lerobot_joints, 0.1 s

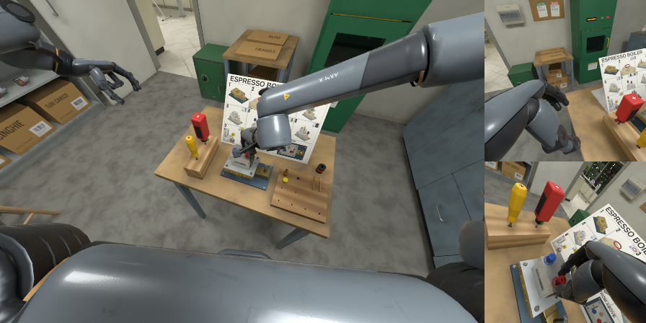R joints 111 48 -110 115 -118 43 -96, 471 16 972, 0 0 -100, 92 40 0, 5, tips 16 31 124, 25 61 126, 6 44 75, -13 40 66. L joints 104 98 -112 82 151 -54 -19, 577 434 1114, -10 -49 -87, -98 21 0, 61, tips 17 -8 124, 27 -85 125, 6 -86 124, -13 -40 67. Torso joints 691. Base. Head 5 56. Camera 121 7 1434, 56 5 -83, 9 -100 0
{"right_j1.pos": 111.3, "right_j2.pos": 47.7, "right_j3.pos": -110.4, "right_j4.pos": 114.8, "right_j5.pos": -118.1, "right_j6.pos": 43.5, "right_j7.pos": -96.1, "right_grip.pos": 5, "right_thumb_x.pos": 16.5, "right_thumb_y.pos": 30.9, "right_thumb_z.pos": 124.1, "right_index_x.pos": 24.7, "right_index_y.pos": 60.7, "right_index_z.pos": 125.7, "right_middle_x.pos": 5.6, "right_middle_y.pos": 43.6, "right_middle_z.pos": 75.0, "right_ring_x.pos": -13.1, "right_ring_y.pos": 40.2, "right_ring_z.pos": 66.2, "left_j1.pos": 103.8, "left_j2.pos": 97.9, "left_j3.pos": -111.8, "left_j4.pos": 82.3, "left_j5.pos": 151.2, "left_j6.pos": -54.3, "left_j7.pos": -19.1, "left_grip.pos": 63, "left_thumb_x.pos": 16.7, "left_thumb_y.pos": -8.2, "left_thumb_z.pos": 123.5, "left_index_x.pos": 27.0, "left_index_y.pos": -85.0, "left_index_z.pos": 125.1, "left_middle_x.pos": 5.6, "left_middle_y.pos": -85.8, "left_middle_z.pos": 124.1, "left_ring_x.pos": -13.1, "left_ring_y.pos": -40.1, "left_ring_z.pos": 66.6, "t1.pos": 690.9, "forward.pos": 0.0, "left.pos": 0.0, "turn_left.pos": 0.0, "pan.pos": 5.3, "tilt.pos": 56.0}

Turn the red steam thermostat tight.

{"right_j1.pos": 112.0, "right_j2.pos": 46.9, "right_j3.pos": -110.6, "right_j4.pos": 114.7, "right_j5.pos": -118.0, "right_j6.pos": 44.7, "right_j7.pos": -93.6, "right_grip.pos": 0, "right_thumb_x.pos": 18.5, "right_thumb_y.pos": 42.8, "right_thumb_z.pos": 120.1, "right_index_x.pos": 23.7, "right_index_y.pos": 47.7, "right_index_z.pos": 120.7, "right_middle_x.pos": 5.6, "right_middle_y.pos": 43.6, "right_middle_z.pos": 72.0, "right_ring_x.pos": -13.1, "right_ring_y.pos": 40.2, "right_ring_z.pos": 63.2, "left_j1.pos": 103.9, "left_j2.pos": 97.9, "left_j3.pos": -111.8, "left_j4.pos": 82.2, "left_j5.pos": 151.2, "left_j6.pos": -54.4, "left_j7.pos": -19.0, "left_grip.pos": 63, "left_thumb_x.pos": 16.8, "left_thumb_y.pos": -8.2, "left_thumb_z.pos": 123.5, "left_index_x.pos": 26.9, "left_index_y.pos": -85.2, "left_index_z.pos": 125.1, "left_middle_x.pos": 5.6, "left_middle_y.pos": -85.9, "left_middle_z.pos": 124.1, "left_ring_x.pos": -13.4, "left_ring_y.pos": -40.9, "left_ring_z.pos": 65.9, "t1.pos": 690.2, "forward.pos": 0.0, "left.pos": 0.0, "turn_left.pos": 0.0, "pan.pos": 5.3, "tilt.pos": 56.0}
